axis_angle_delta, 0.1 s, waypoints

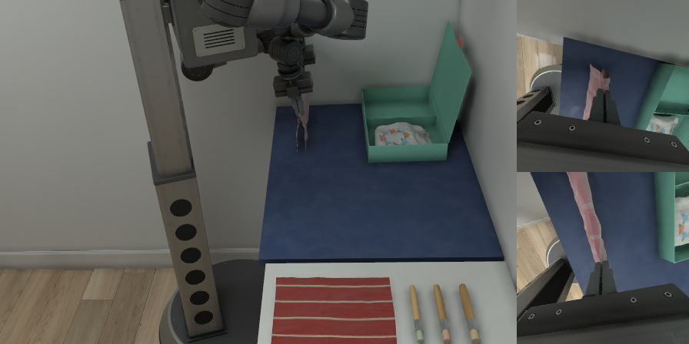R 291 87 139, 15 2 -99, 93 -34 14, 2. L 353 267 139, 15 4 -99, 94 -32 13, 2. Base. Camera -119 -1522 1093, 13 81 -57, 97 -22 -9

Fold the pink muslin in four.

right position: 0.1 0.1 0.0; rotation: 0.52 0.85 -0.02 0.4; gripper: 0.0
left position: 0.1 -0.1 -0.1; rotation: 0.46 0.89 -0.05 0.6; gripper: 0.0
